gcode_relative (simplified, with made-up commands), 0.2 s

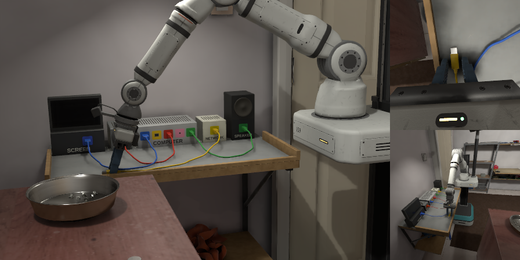R 724 -84 19, 31 -1 -95, -3 -100 0, 26. Base. Camera 834 1328 442, -23 -95 -22, -97 25 -3

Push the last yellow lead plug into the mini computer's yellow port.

G91 G1 X-0.7 Y0.1 Z-3.3
